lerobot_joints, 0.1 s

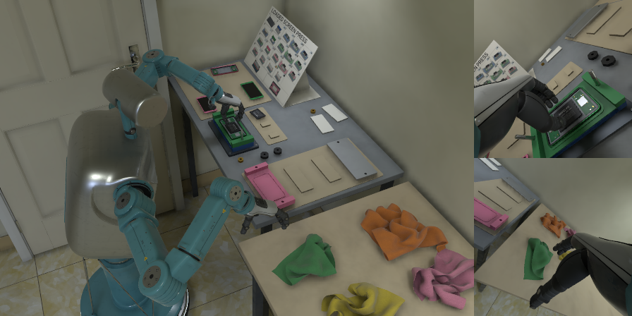R joints 140 84 -92 123 87 -86 39, 474 -370 194, 0 0 -100, 100 0 0, 96, tips 15 -12 123, 21 106 124, 4 106 125. L joints 113 67 -88 128 62 -84 72, 525 281 83, 0 0 -100, -98 -18 0, 32, tips 15 -23 124, 21 -70 125, 4 -70 125. Torso joints 155. Base. Camera 215 -1255 1318, 15 72 -68, 97 -23 -2
{"right_j1.pos": 140.0, "right_j2.pos": 83.9, "right_j3.pos": -91.8, "right_j4.pos": 122.6, "right_j5.pos": 87.1, "right_j6.pos": -86.0, "right_j7.pos": 38.8, "right_grip.pos": 100, "right_thumb_x.pos": 15.0, "right_thumb_y.pos": -12.0, "right_thumb_z.pos": 123.1, "right_index_x.pos": 21.2, "right_index_y.pos": 105.6, "right_index_z.pos": 124.3, "right_middle_x.pos": 4.0, "right_middle_y.pos": 106.3, "right_middle_z.pos": 125.3, "left_j1.pos": 112.7, "left_j2.pos": 66.8, "left_j3.pos": -87.5, "left_j4.pos": 128.1, "left_j5.pos": 62.0, "left_j6.pos": -83.5, "left_j7.pos": 72.2, "left_grip.pos": 33, "left_thumb_x.pos": 14.9, "left_thumb_y.pos": -23.1, "left_thumb_z.pos": 124.3, "left_index_x.pos": 21.1, "left_index_y.pos": -70.0, "left_index_z.pos": 125.0, "left_middle_x.pos": 3.6, "left_middle_y.pos": -70.5, "left_middle_z.pos": 125.4, "t1.pos": 155.3, "forward.pos": 0.0, "left.pos": 0.0, "turn_left.pos": 0.0}

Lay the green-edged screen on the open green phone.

{"right_j1.pos": 140.0, "right_j2.pos": 83.9, "right_j3.pos": -91.8, "right_j4.pos": 122.6, "right_j5.pos": 87.1, "right_j6.pos": -86.1, "right_j7.pos": 38.8, "right_grip.pos": 100, "right_thumb_x.pos": 15.0, "right_thumb_y.pos": -12.0, "right_thumb_z.pos": 123.1, "right_index_x.pos": 21.2, "right_index_y.pos": 105.6, "right_index_z.pos": 124.3, "right_middle_x.pos": 4.0, "right_middle_y.pos": 106.3, "right_middle_z.pos": 125.3, "left_j1.pos": 112.5, "left_j2.pos": 68.7, "left_j3.pos": -86.9, "left_j4.pos": 124.6, "left_j5.pos": 62.9, "left_j6.pos": -81.3, "left_j7.pos": 67.4, "left_grip.pos": 53, "left_thumb_x.pos": 14.9, "left_thumb_y.pos": -12.1, "left_thumb_z.pos": 124.3, "left_index_x.pos": 21.1, "left_index_y.pos": -81.0, "left_index_z.pos": 125.0, "left_middle_x.pos": 4.6, "left_middle_y.pos": -81.5, "left_middle_z.pos": 125.4, "t1.pos": 155.2, "forward.pos": 0.0, "left.pos": -0.1, "turn_left.pos": 0.0}
